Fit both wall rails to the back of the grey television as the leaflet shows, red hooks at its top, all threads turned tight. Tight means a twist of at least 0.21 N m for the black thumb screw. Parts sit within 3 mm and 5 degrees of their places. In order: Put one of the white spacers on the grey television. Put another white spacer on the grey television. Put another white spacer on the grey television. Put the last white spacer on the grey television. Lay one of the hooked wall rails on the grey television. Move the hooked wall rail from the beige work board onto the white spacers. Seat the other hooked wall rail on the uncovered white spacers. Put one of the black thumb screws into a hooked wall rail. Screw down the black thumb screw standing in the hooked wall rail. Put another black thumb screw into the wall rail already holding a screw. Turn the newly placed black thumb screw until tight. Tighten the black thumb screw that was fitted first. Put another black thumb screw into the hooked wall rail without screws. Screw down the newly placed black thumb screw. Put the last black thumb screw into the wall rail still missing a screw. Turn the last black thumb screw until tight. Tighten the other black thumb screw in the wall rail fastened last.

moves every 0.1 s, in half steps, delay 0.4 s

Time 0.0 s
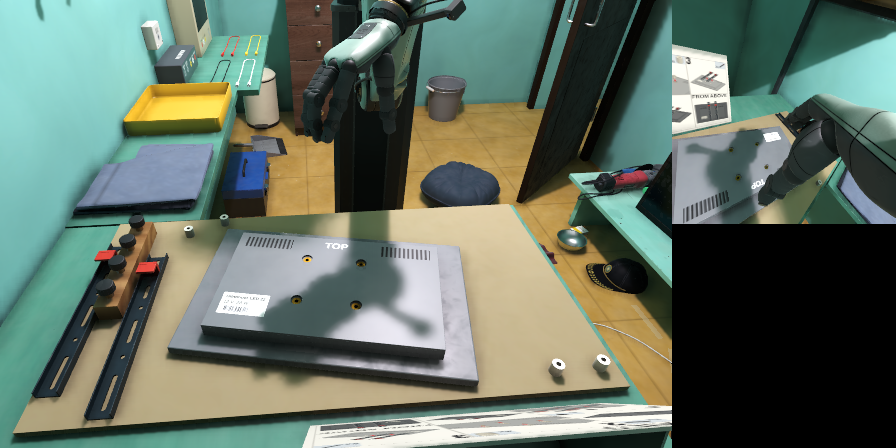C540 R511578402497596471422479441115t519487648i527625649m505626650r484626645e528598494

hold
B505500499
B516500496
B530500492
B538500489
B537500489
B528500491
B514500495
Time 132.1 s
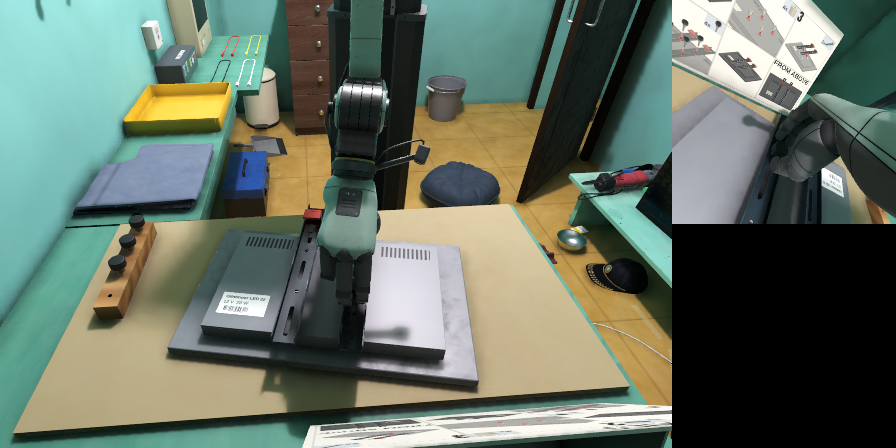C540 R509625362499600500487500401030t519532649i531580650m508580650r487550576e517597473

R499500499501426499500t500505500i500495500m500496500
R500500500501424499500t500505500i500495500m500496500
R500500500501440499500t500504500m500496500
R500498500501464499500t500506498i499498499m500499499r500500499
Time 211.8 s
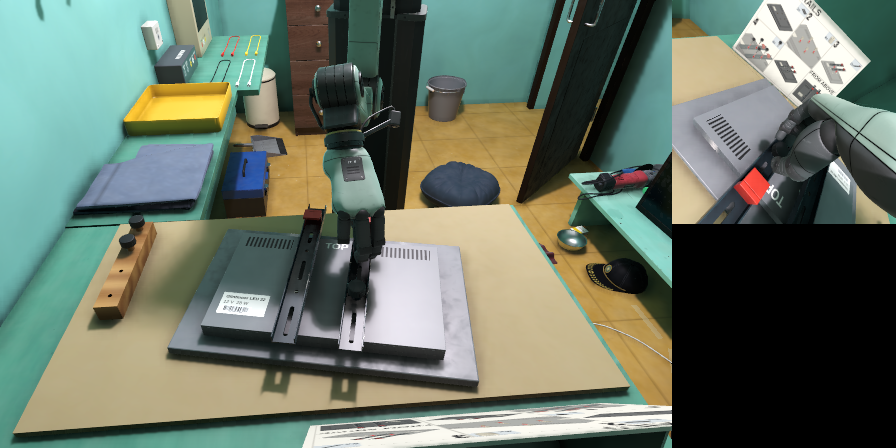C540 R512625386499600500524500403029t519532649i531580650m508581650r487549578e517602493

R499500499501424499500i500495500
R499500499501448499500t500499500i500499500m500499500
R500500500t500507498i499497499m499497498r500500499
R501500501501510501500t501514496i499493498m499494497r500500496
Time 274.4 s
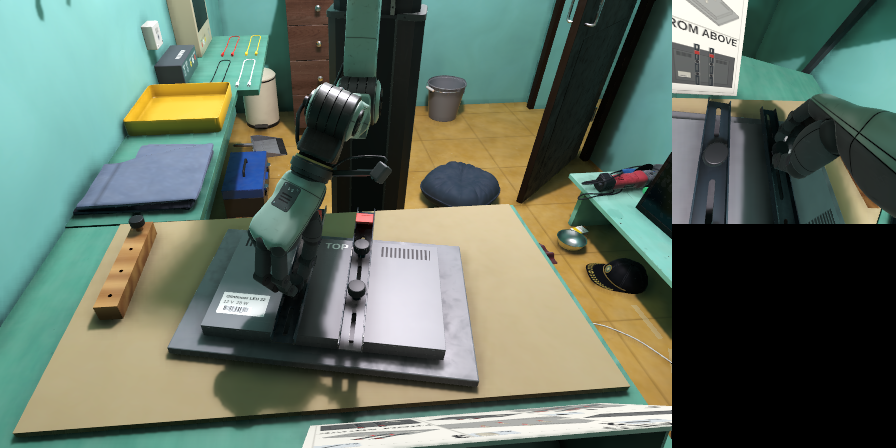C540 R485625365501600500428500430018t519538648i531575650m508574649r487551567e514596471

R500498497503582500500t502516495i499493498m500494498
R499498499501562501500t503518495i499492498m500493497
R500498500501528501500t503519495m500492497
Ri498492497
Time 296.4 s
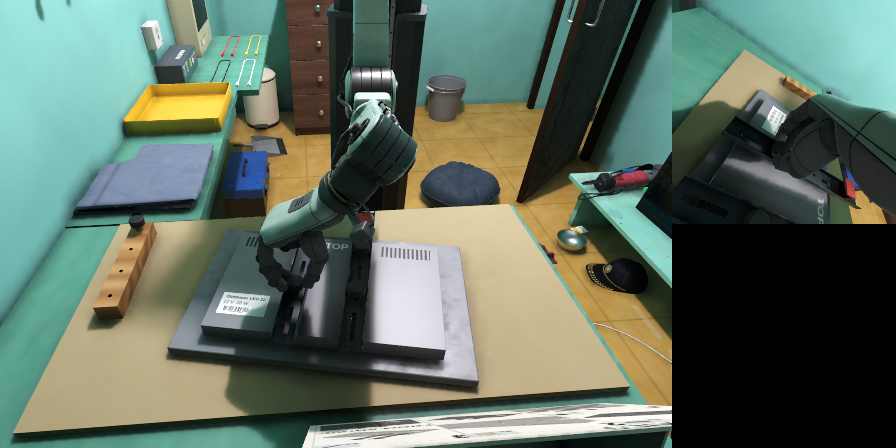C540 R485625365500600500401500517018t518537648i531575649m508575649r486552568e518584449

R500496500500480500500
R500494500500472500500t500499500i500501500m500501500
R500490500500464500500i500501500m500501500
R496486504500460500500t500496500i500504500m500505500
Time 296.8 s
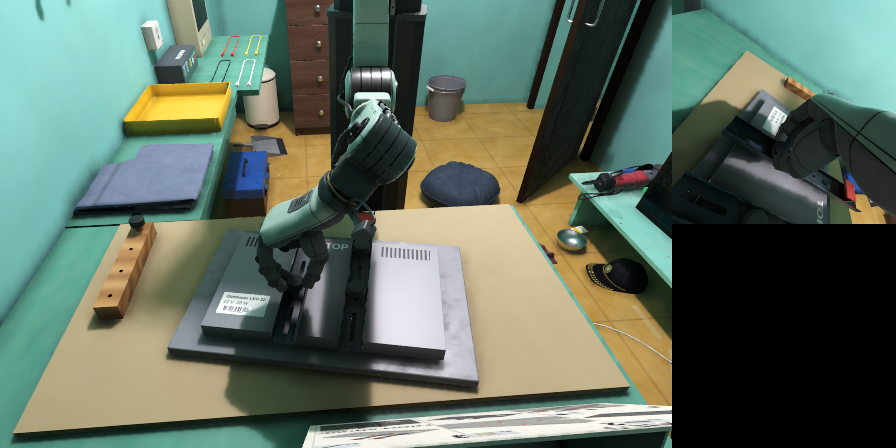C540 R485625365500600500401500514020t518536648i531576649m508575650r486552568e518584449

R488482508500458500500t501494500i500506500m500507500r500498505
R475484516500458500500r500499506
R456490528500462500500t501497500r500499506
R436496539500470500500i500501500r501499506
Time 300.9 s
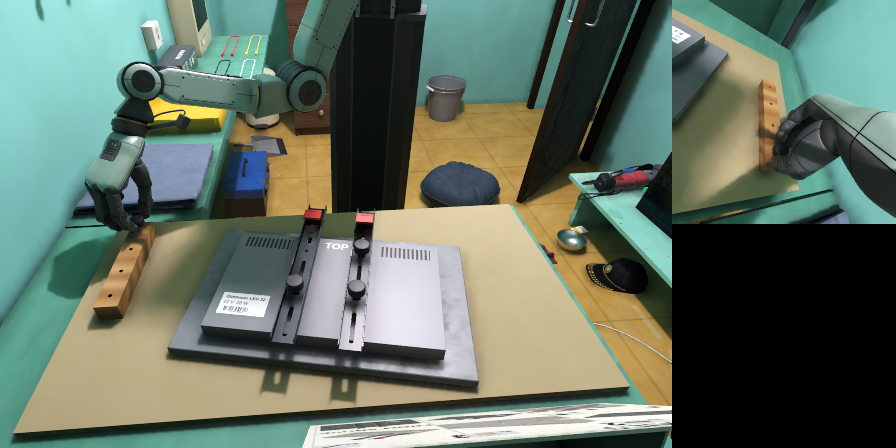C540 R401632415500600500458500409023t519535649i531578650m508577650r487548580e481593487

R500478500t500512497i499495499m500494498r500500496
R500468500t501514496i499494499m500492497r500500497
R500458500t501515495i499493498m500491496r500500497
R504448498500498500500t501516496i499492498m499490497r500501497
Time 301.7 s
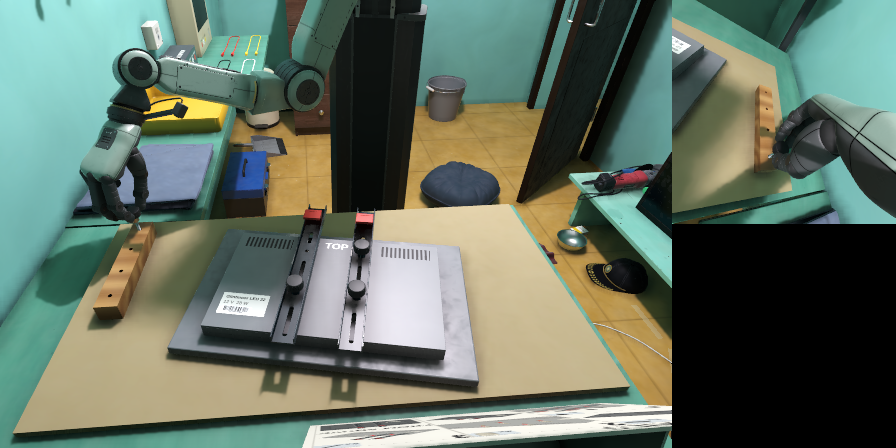C540 R400625415500600500458500409018t520538648i531575649m508576649r487549573e480593486

R585468474500464500500
R593478471501462499500t500515496r500501499
R596488471500460497500
R597496469500458497500t500513496i499494498m500492497
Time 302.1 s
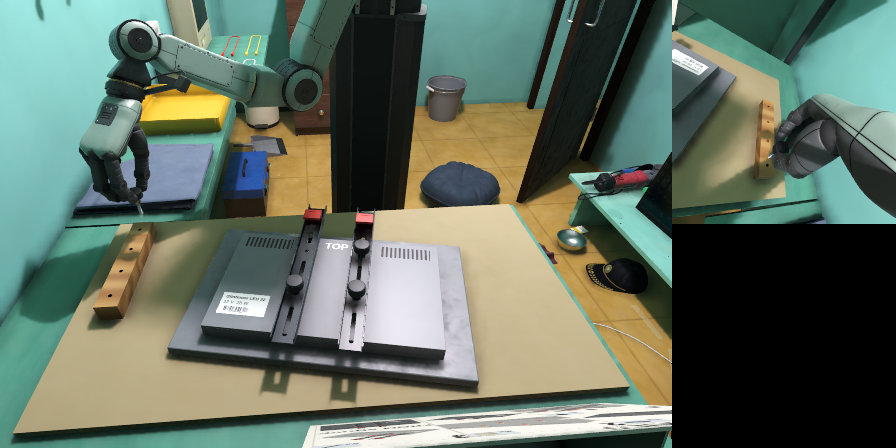C540 R407613413500600500468500405018t520538648i531575649m508575650r487550569e479592485

R597500469500458497500t500512496i499495498m500493497
R599500468500458497500i499495499
R600500469501458499500t500512497
R599502471501458499500t500514496i499494498
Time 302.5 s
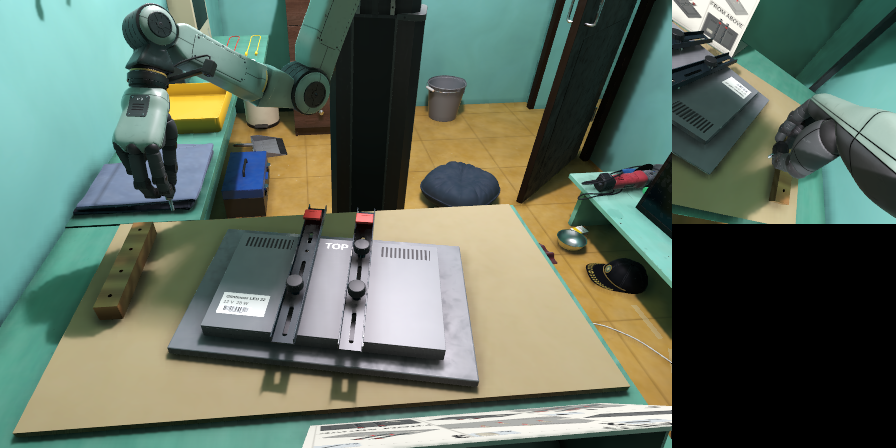C540 R427608407499600500495500400018t519538648i531575649m508575650r487551567e484593483

R599504471500460497500m500492497
R597508469500460497500m500493497
R596514471499460499500t501513496
R593520471499460499500
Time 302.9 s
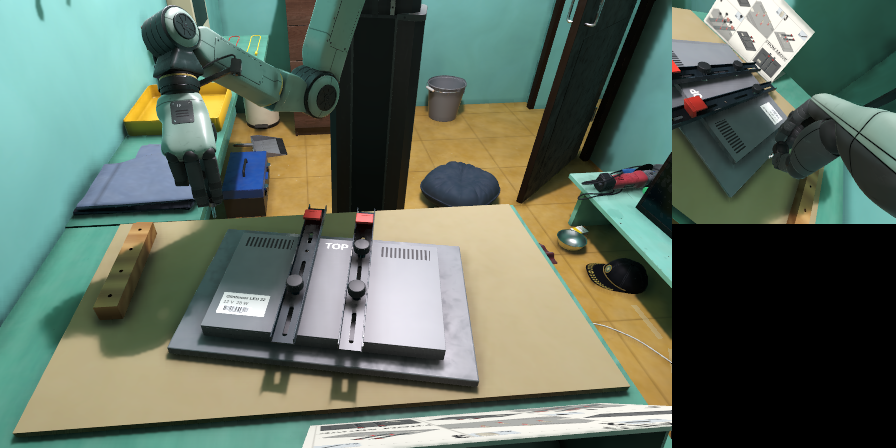C540 R449607401499600500527501404018t519538648i530575650m508575650r487551567e489594480

R585524474500464497500t501514496m500492497
R571526478500470497500
R552520484500478497500t501515496
R532514491499486499500
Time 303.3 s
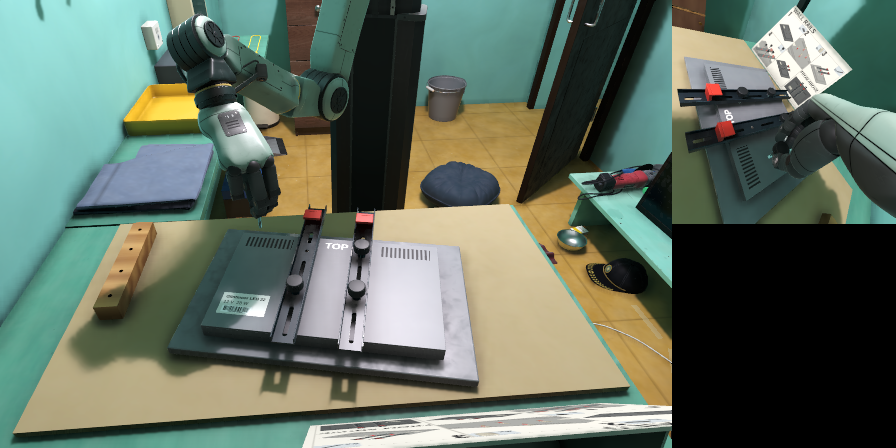C540 R470609395499600500555501416018t519538648i530575649m508575650r487551567e495595476

R514506496
R504502498
hold
hold
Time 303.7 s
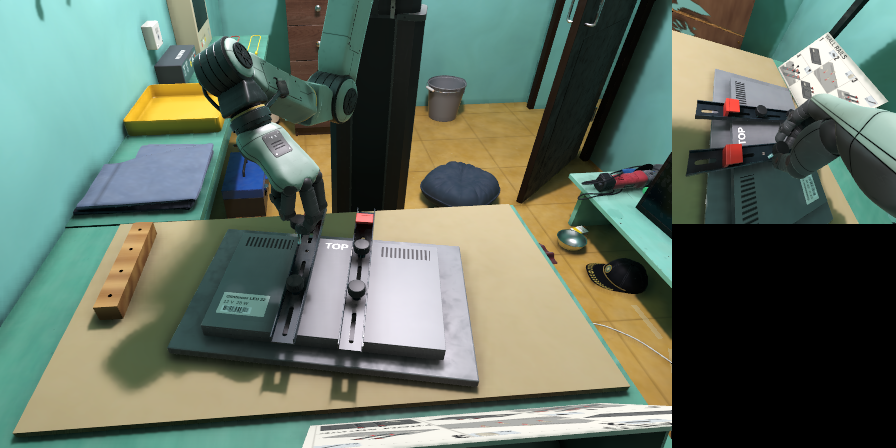C540 R486614390500600500572500431018t519538648i530575649m508575650r487551567e499595474

R499504501501500499500
R500510503
R499512504500500497500t501514496
R499512504
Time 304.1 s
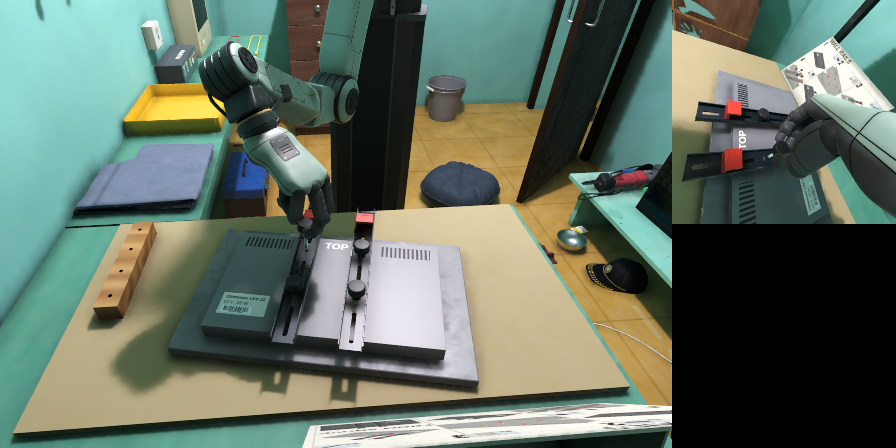C540 R488615389500600499574500433018t519538648i530575649m508575650r487551567e500595474

R499510501
R500508500
R500508500
R501508501
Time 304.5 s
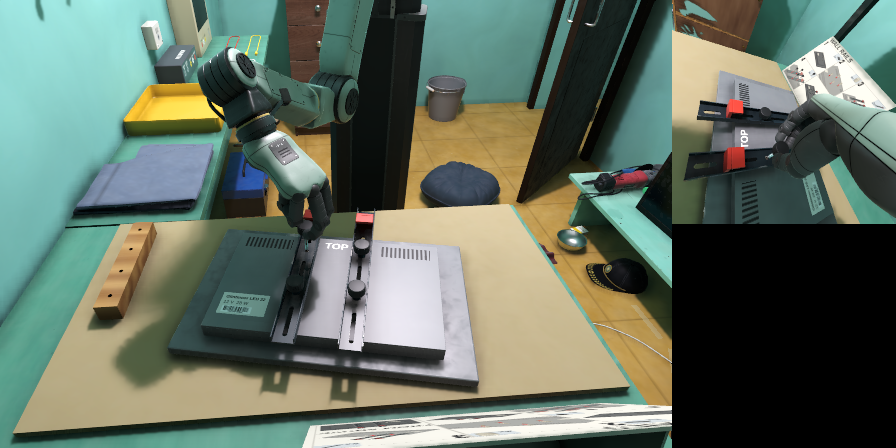C540 R487617390502600500574499433018t519538648i530575649m508575650r487551567e500595474

R500506500
R500504500
hold
hold
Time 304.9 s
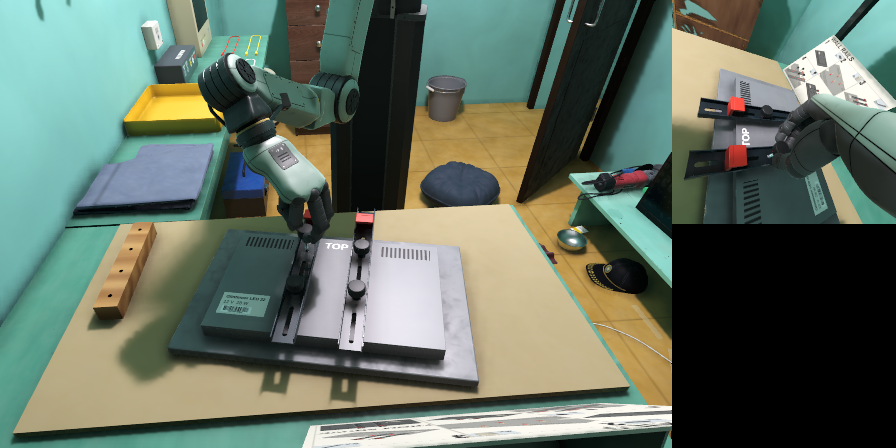C540 R487619390502600500574499433018t519538648i530575649m508575650r487551567e500596475

hold
R500504500
R500510500
R500514500
R499514499
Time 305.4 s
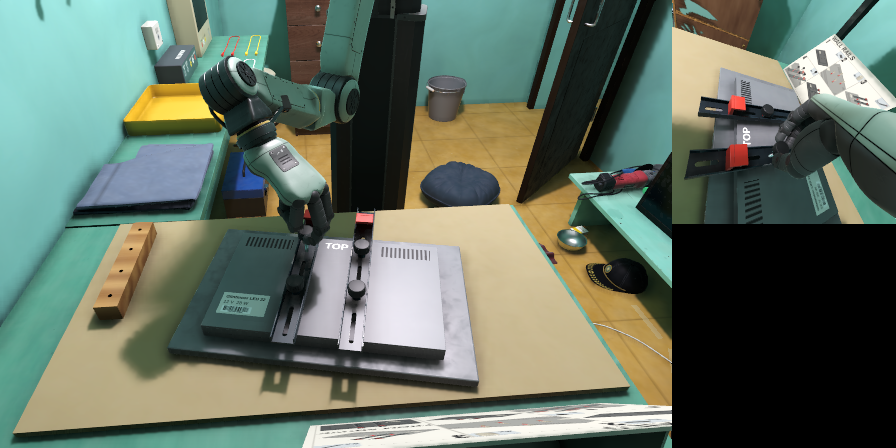C540 R488620390502600500574499433018t519538648i530575649m508575650r487551567e500596476

R500512497501500501500
R501510499500500503500
R501506499
R501504499
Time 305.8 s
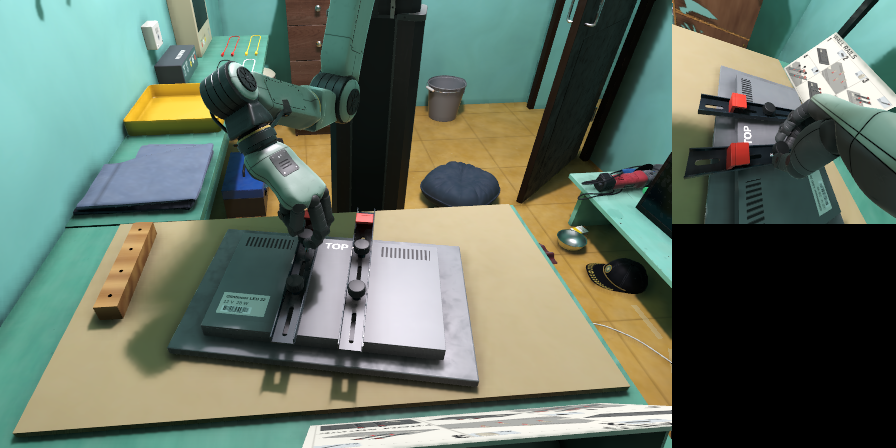C540 R487622390502600500574499433018t519538648i530575649m508575650r487551567e501596476

hold
Rt500512497i500496499m499493498
Rt500514496i500495499m499493497
hold
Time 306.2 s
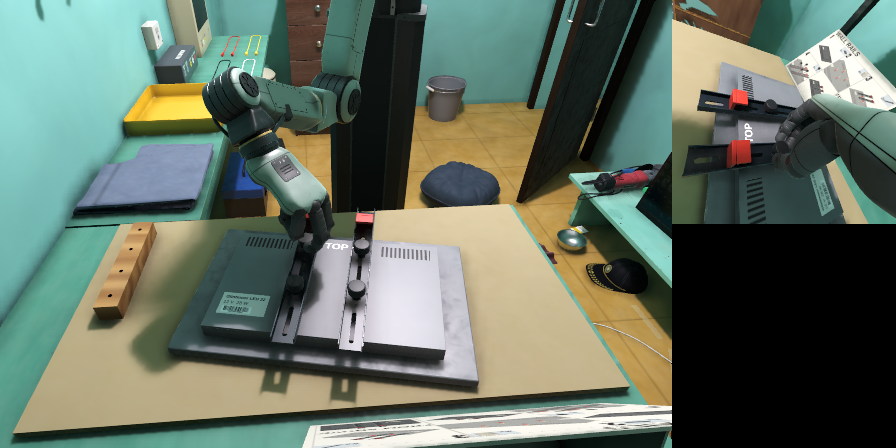C540 R487624390500600500574500433018t519538648i530575649m508575650r487551567e501596476

R501500499500504500500t500514496i499496499m500494498
R501500499500516500500t500513496
R501498499500532500500
R501498499499554501500t500512497m500495498
R501500499499574501500i499497499
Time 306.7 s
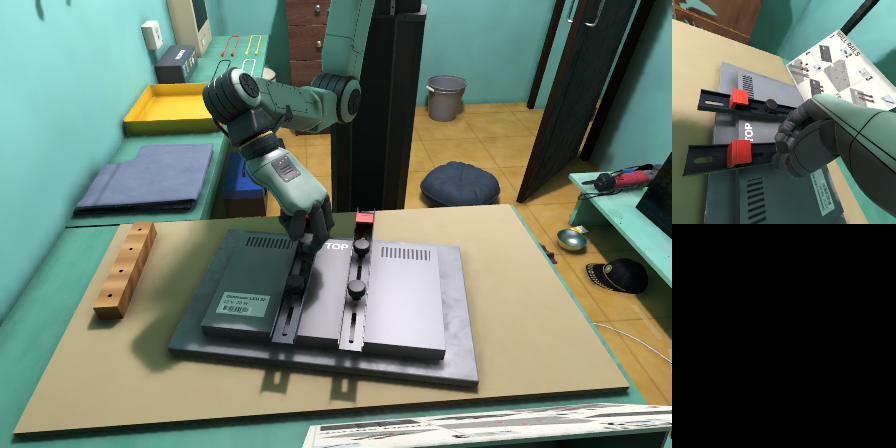C540 R487624390500600500574500433018t520537648i531574649m507574649r487551567e501596477

R500500500500580500500t500512497
R500500500500576500500
R501500499499574501500
R501500499499572501500
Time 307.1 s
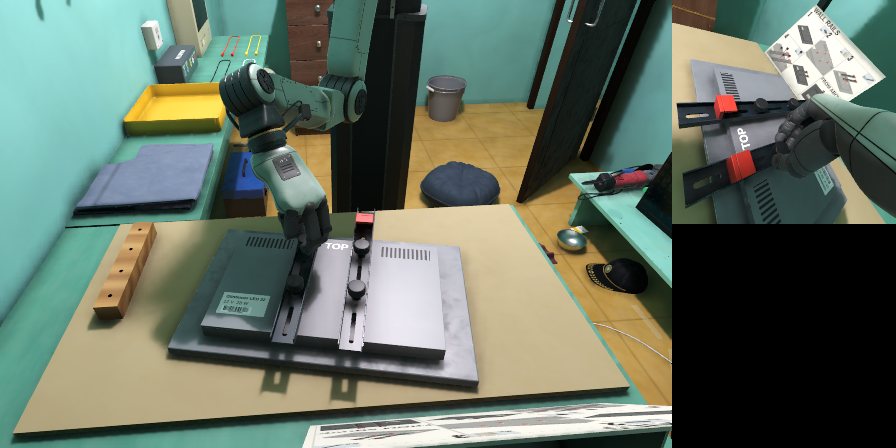C540 R488624390500600500549500413018t519537648i531574649m508574650r487551567e505599482

R500500500499570501500
R500500497501568501500
R500500497501566501500
R500500500499566501500
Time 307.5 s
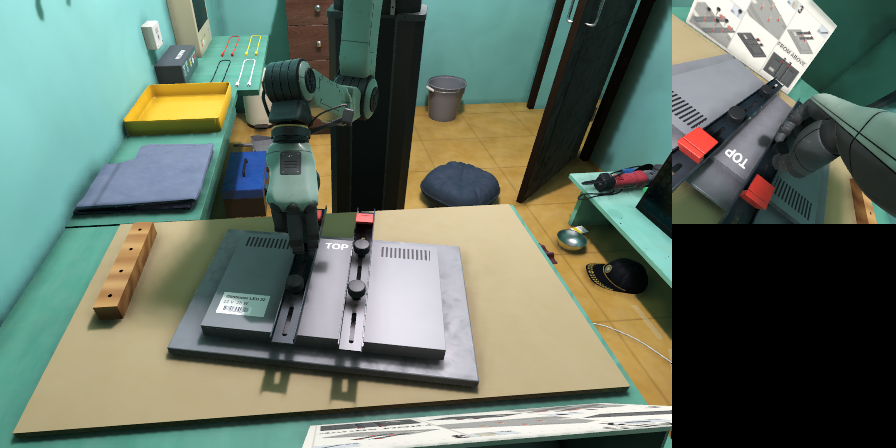C540 R488624390501600500493500400018t518537648i531574649m508574650r487551567e513602492

R500500500499568501500
R499500499500572500500
R499500499503574500500
R501500499503580500500
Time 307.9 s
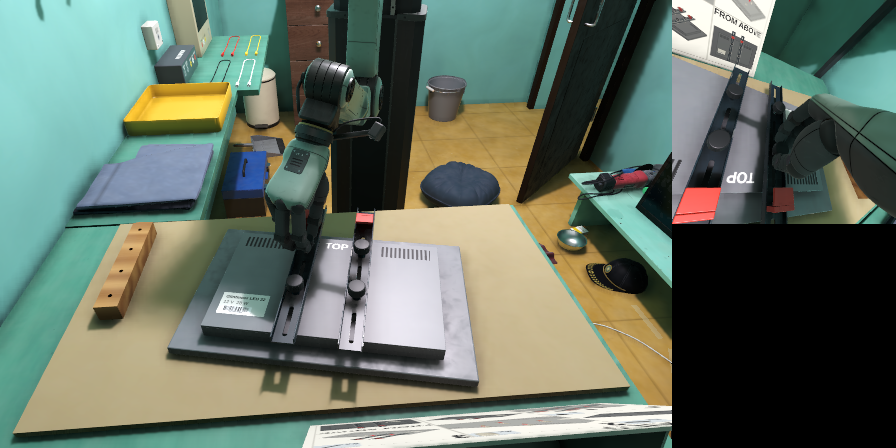C540 R488624390500600500444500417018t518537648i531574649m508575650r487551567e517603494

R501500499500584500500
R500498500500570500500t501507499i500498500m500497499
R500498500503530500500t500501500i500499500m500499500
R500500500503484500500t500499500i500501500m500500499
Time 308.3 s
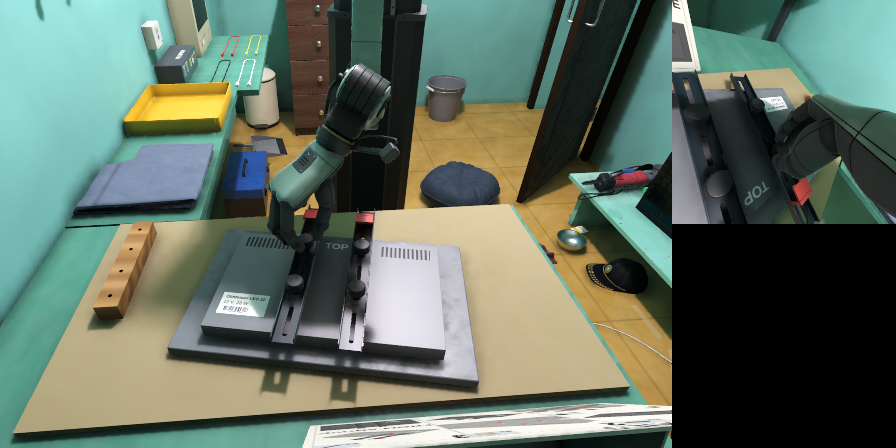C540 R488624390500600500409500459018t518537648i531574649m508575650r487551567e518601487

R499500501501446499500m500500499
R499500501501422499500t500499500i500501500m500501500
R500500500500418500500i500501500
R500500500497422500500t500497500i500503500m500504501
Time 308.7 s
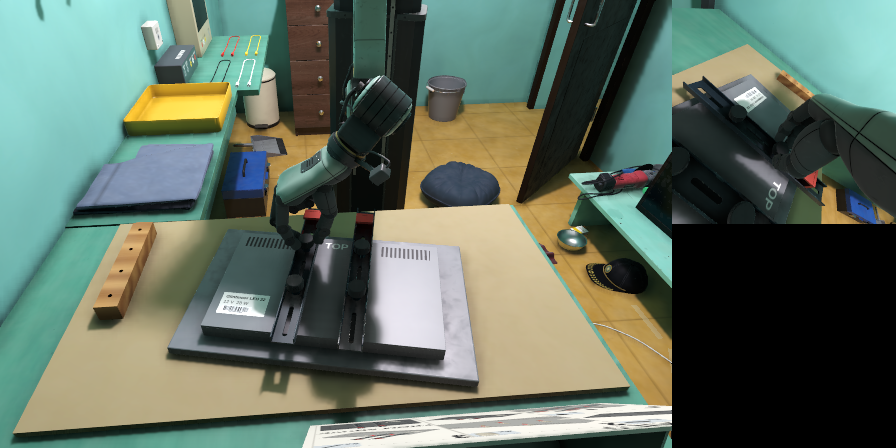C540 R488624389500600500400500494020t518536649i531575650m508576650r487551567e520598476

R499500501499426499500t500497499m500503500
R499500501499428499500i500501500
R499500501499430499500t501499500i500501500m500502500r500498505
R499500501499430499500i500501500r500497508
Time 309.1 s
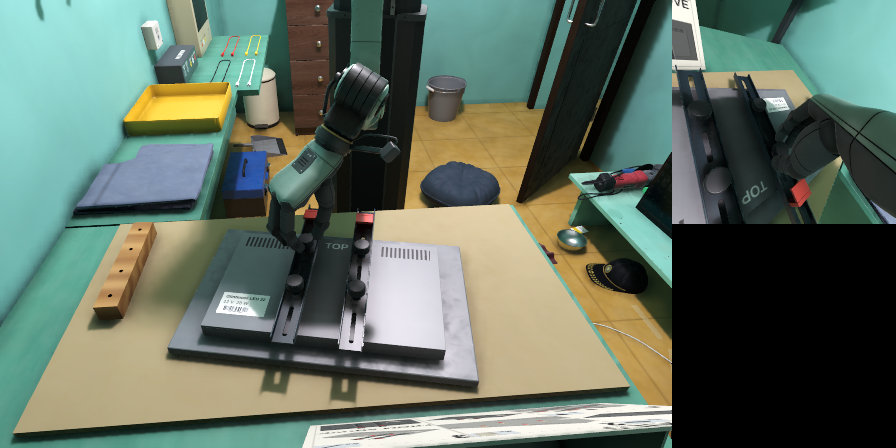C540 R488624390500600501418500443023t518534649i531576649m508577650r487551567e518601487

R500502500499432499500i500502500r500497508
R500500500499432499500r500499506
R499500501500430500500r500500504
R499500499500428500500r500501503
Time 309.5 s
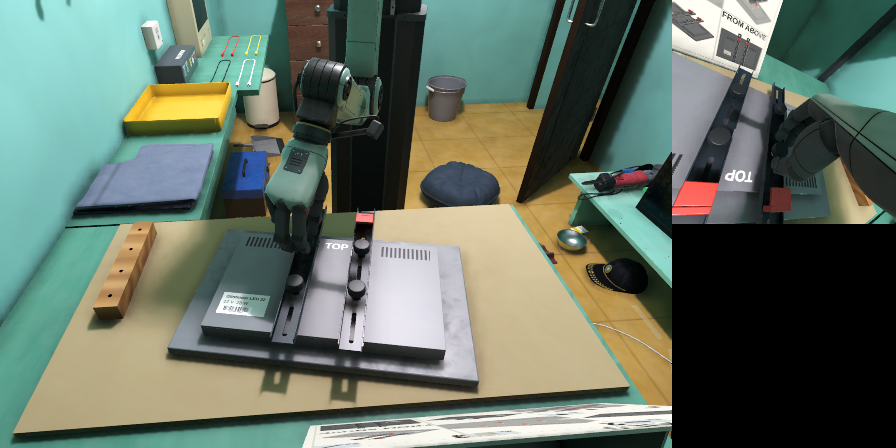C540 R488624390500600501460501408029t518532648i531579649m508580650r487550570e516602494

R499500499500426497500
R499500499501422499500t501503500i500498501m500497500r500500501
R499500499501416499500t501505500i500497501m500495500
R500498500501420499500i500496500m500495500
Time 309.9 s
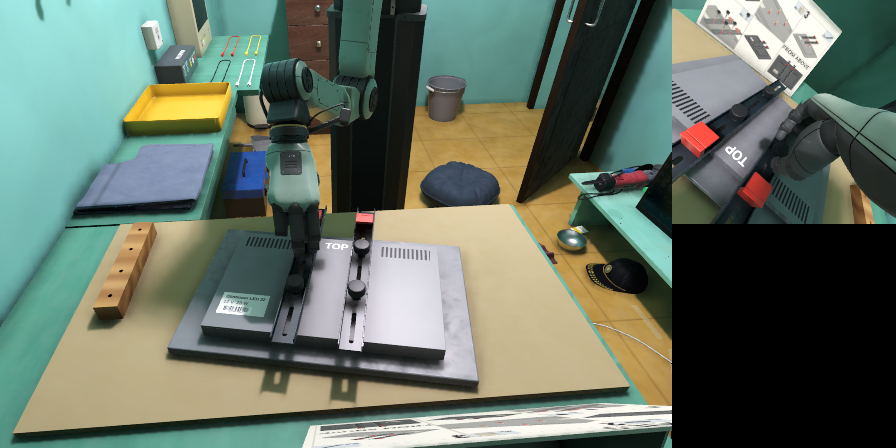C540 R488624390499600500513500401030t519532649i531580649m508581650r487548578e512602492

R499498501501444499500t500501500i500498500m500499500
R500500500501472499500t500506498i499496499m500498499r500500499
R501500499501502499500t501514496i499493498m500495497r500500496
R501500501500530500500t502520494i499490497m500491496
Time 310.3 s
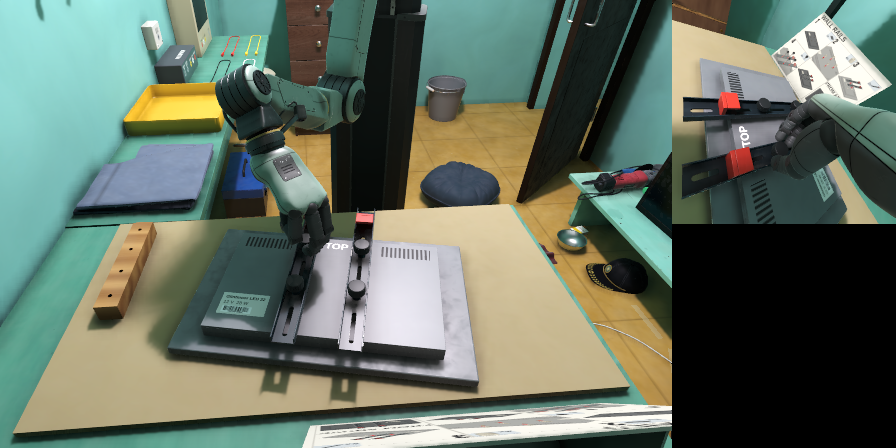C540 R487624390500600500567500426024t520534649i531578650m508577650r487548580e504598481

R501500501500558500500t502521493i499491497r500500496
R503500500500578500500t503521493i498489496m500492497r500500497
R503500500500582500500i498490497r500500497
R503500500500580500500r500501497
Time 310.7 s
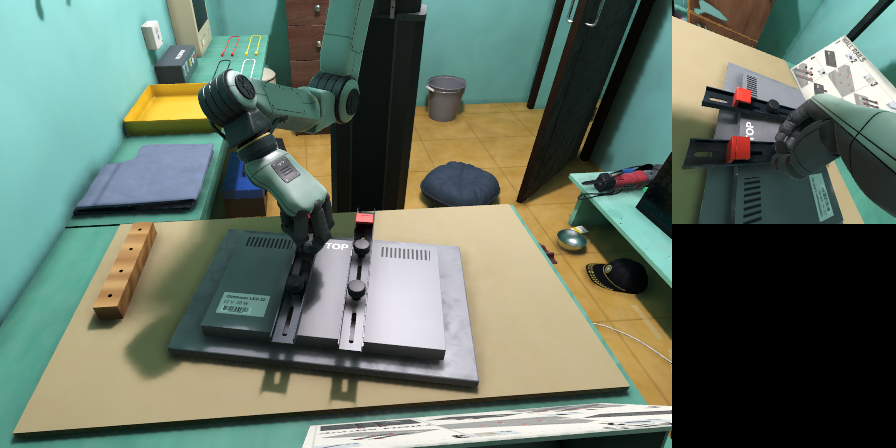C540 R487624390500600500577500436019t520537648i531575650m508574648r487548577e500596475

R503500500500576500500t503519494r500501497
R503500500500574500500
R503500500500572500500t504518495i498492498m500493498r500501497
R504500498500570503500t504517495m500494498
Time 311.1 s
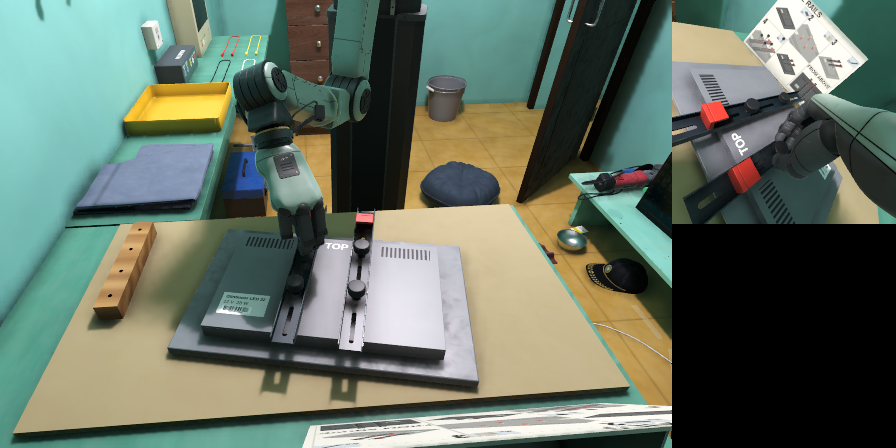C540 R487624390500600500531500405018t519538648i531575649m508574648r487548573e508600486

R503500497500570503500t504516495r500501498
R501500499500570500500t504515496i499493498m500495498r500502498
R503500497500572500500t504514496
R503500497500574500500
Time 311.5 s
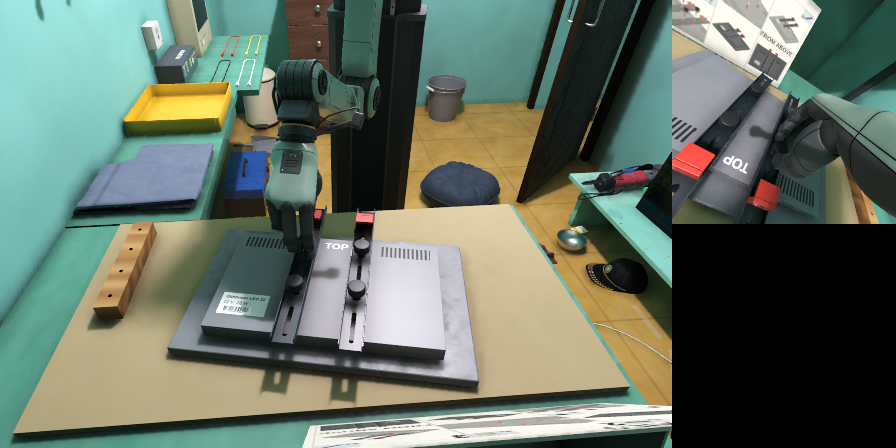C540 R487624390501600500476500403018t519537648i531575650m508574649r487550569e514602494

R503500497500576500500i499494498m500496499
R503500497501578501500t503513497
R501500496501582501500
R501500496500584500500
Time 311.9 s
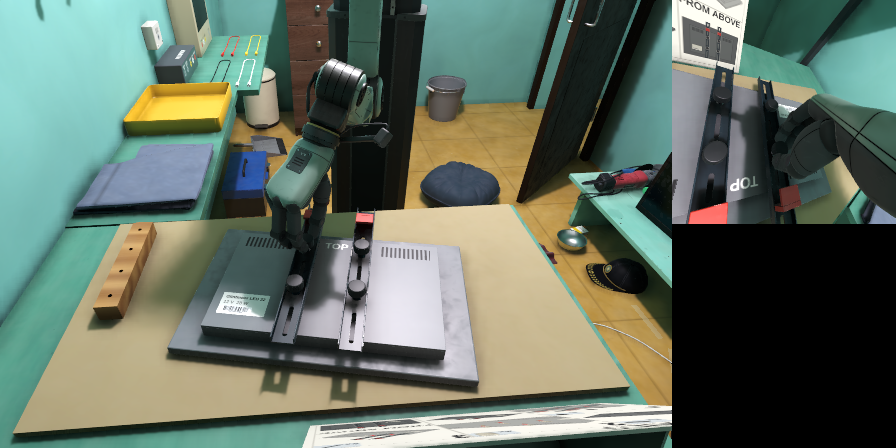C540 R488624390500600500430500429018t519537648i531575650m508574649r487552567e517602493

R500498497500562500500
Rt504512497
R500500497501506501500
Rt505511497i499495499
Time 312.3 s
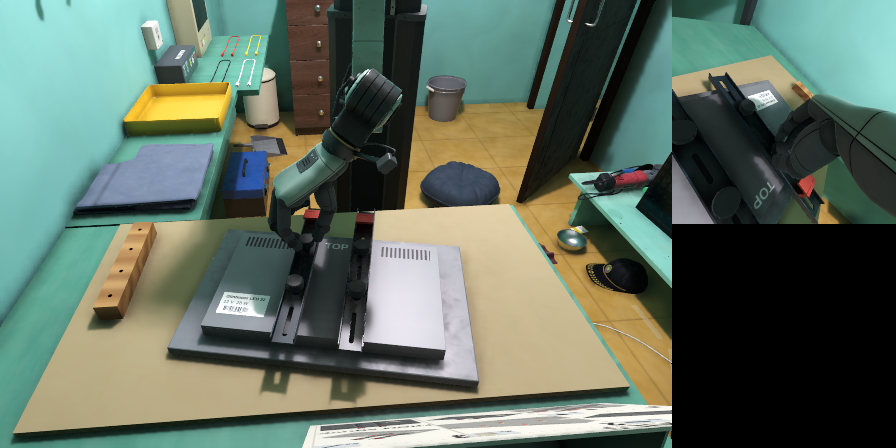C540 R488624390500600500402500481018t519537648i531575650m508574649r487552567e519600482

Rt504510498m500497499
R500500497500494500500t501505499i500498499m500499499
R500498497500486500500t499500500i500500499m500501500
R500500497499464499500t499499500
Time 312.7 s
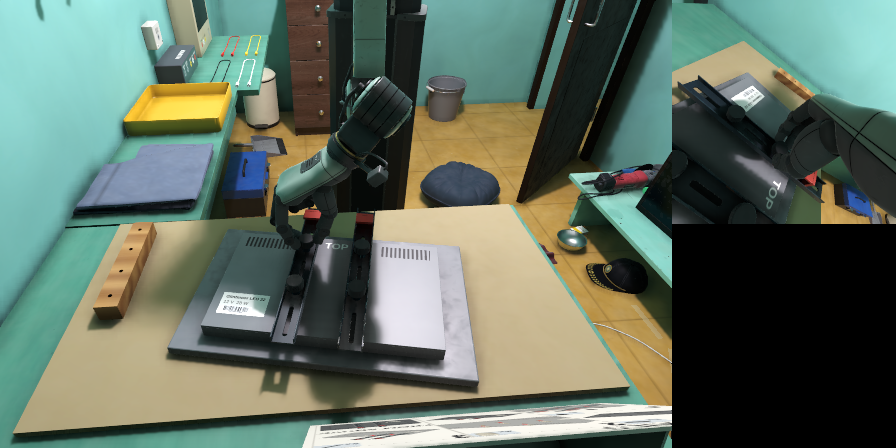C540 R488624390500600500400500500018t519537648i531575650m508574649r487552567e520597474

R499500499497434500500t500499500i500501500m500501500
R499500501497420500500t500499500
R500500503499420499500t500499500i500503501m500501500
R500500503500424500500t500497499i500503500m500504500
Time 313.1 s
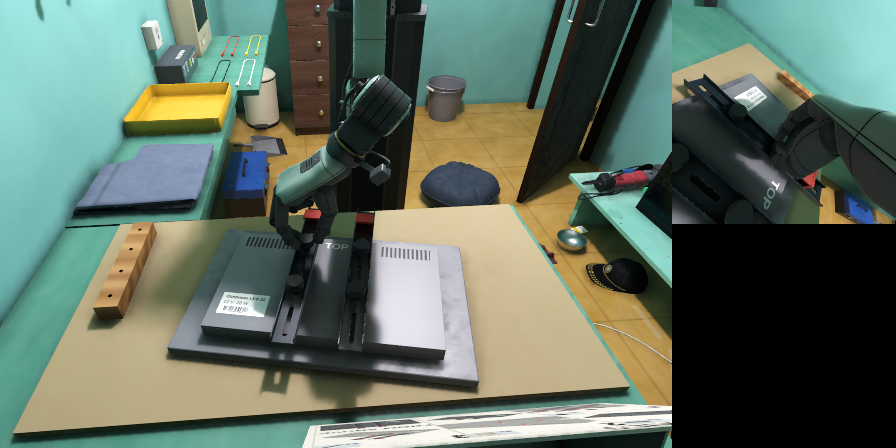C540 R488624390500600501400500491021t519536649i531576649m508576649r487552567e520598475

R500500500499428501500
R499500499497430500500t500498500r500499502
R499500501499432499500i500501500r500497507
R499500501499432499500r500497508
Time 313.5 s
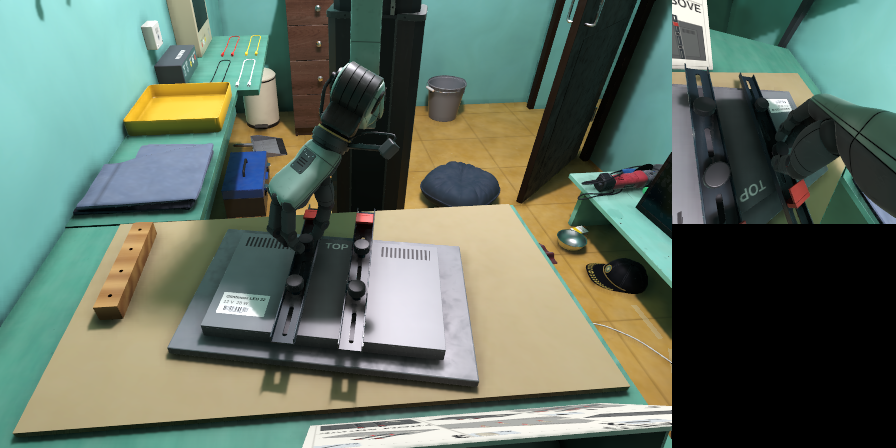C540 R488624390500600501422501437024t519534649i531578650m508577649r487552567e518601488

R499500501499432499500t501500500r500498508
R497500500499432499500r500499506
R499500499501430499500
R499500499501426499500
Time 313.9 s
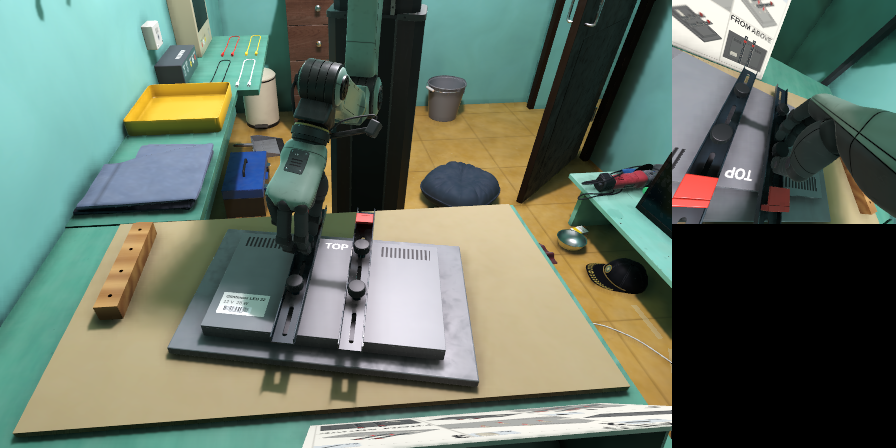C540 R488624390500600500465500406029t519532648i531580650m508580649r487550572e516603495

R497500500501424499500r500500501
R499500501501420499500t500504500i500497500m500497500
R500500500501416499500i500496500m500496500
R499500499501428499500t500504500i500496500
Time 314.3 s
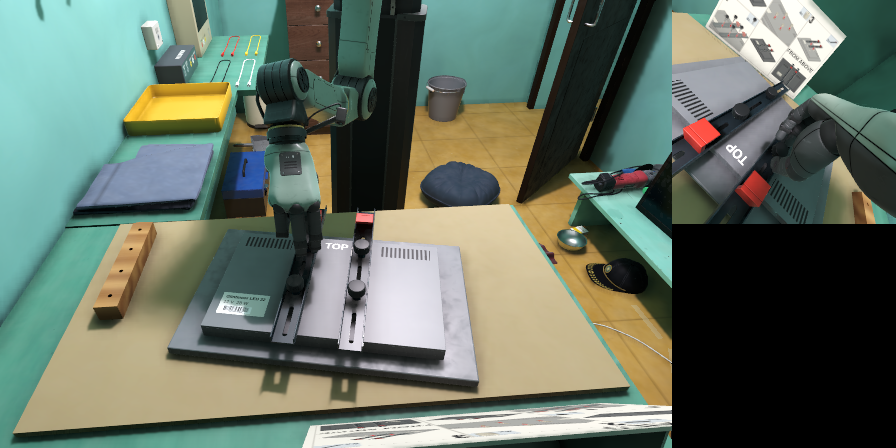C540 R488624390500600500518500402029t519532648i531580650m508580649r487548579e512602491

R499500499501454499500t500501500i499500500m500501500
R500500500501484499500t501511497i499496499m500497499r500500498
R501500501500514500500t502522493i498491497m500491496r500500496
R501500501501542501500t503530489i498487496m499487495
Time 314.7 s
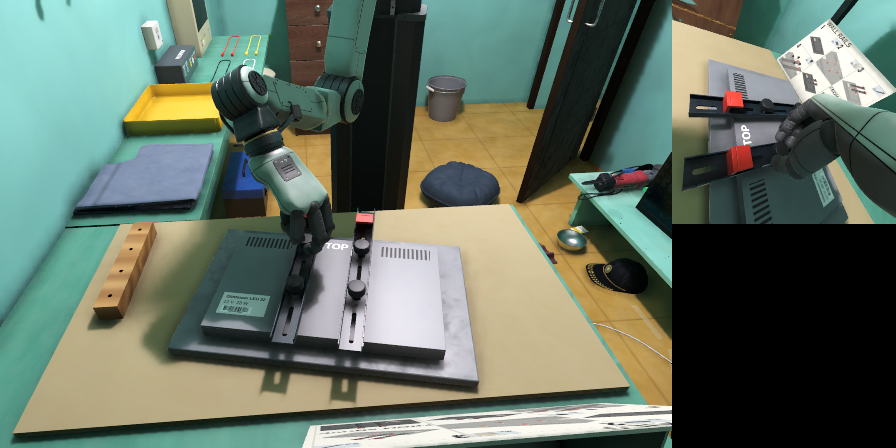C540 R488624390500600499571500430024t520534649i531577650m508577649r487548580e503598479

R503500500501566501500t503527490m499490496r500500496
R503500500500582500500t504527490i498486496m499489496r500500497
R503498500500582500500t504526491i499487496m500490496r500500497
R503500500500578500500t504524491i499488496m500491496r500501497
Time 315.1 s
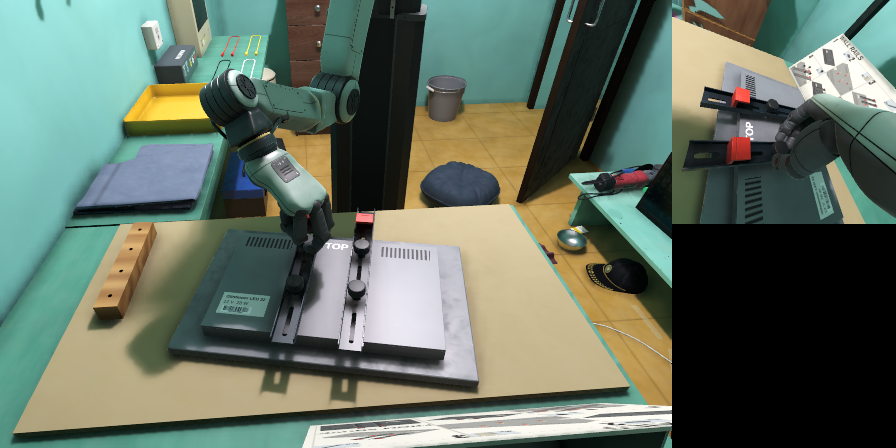C540 R487625390500600500574500433018t519538648i530575649m508574648r487548577e501596476

R501500499499576501500t504521493i499490497m500492497r500501497
R503500500499572501500t504519494i498492497m500494497r500501497
R504500498500568500500t504517495i498493498m500494498r500501497
R503500497500568500500t504516496m500495499
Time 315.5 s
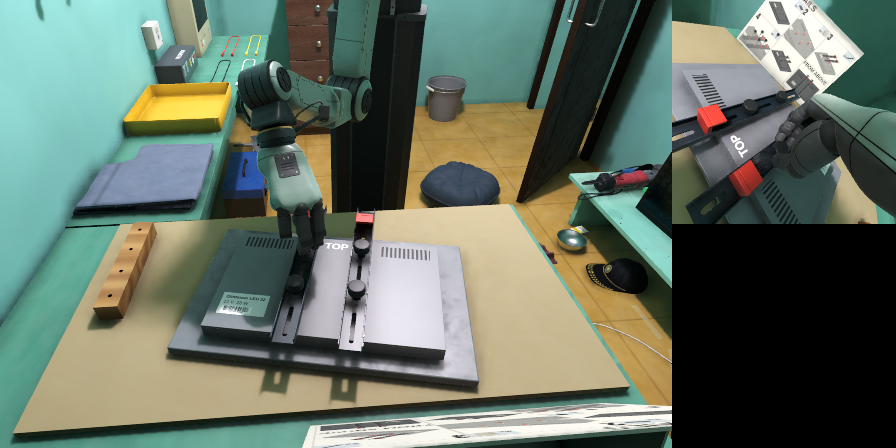C540 R487624390501600501525500403017t519538648i531574649m508574648r487548573e509601487

R503500497501568501500t504515496r500501498
R503500497501570501500i499493498r500502499
R503500497499572501500t504514496
R501500499499574501500i499494498m500496498
